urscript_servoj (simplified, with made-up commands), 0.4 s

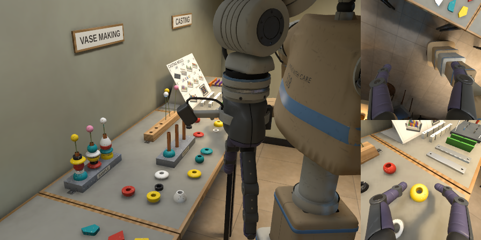R joints -20 15 37 88 23 -40 122, 171 -742 45, 18 -80 -58, -98 -22 0, 60, tips 0 -38 146, 0 38 147. L joints -16 147 18 118 -51 41 -118, 324 367 371, 0 0 -100, 0 -100 0, 126, tips 0 75 146, 0 -74 147. Torso joints 613. Base. Camera 418 744 640, -3 -93 -38, -100 3 -1
right: servoj([-0.3563, 0.2544, 0.6526, 1.5439, 0.3952, -0.6987, 2.1276])
right: rq_move(134)
right: set_thumb([0.000, -0.038, 0.146])
right: set_index([0.000, 0.038, 0.147])
left: servoj([-0.2864, 2.5583, 0.3176, 2.0681, -0.8917, 0.7105, -2.0631])
left: rq_move(0)
left: set_thumb([0.000, 0.075, 0.146])
left: set_index([0.000, -0.074, 0.147])
set_torso([0.613])
set_base([0.000, 0.000, 0.0000])

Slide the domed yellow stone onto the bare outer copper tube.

right: servoj([-0.3559, 0.2519, 0.6494, 1.5489, 0.3997, -0.7012, 2.1238])
right: rq_move(135)
right: set_thumb([0.000, -0.039, 0.146])
set_base([0.000, 0.000, 0.0003])
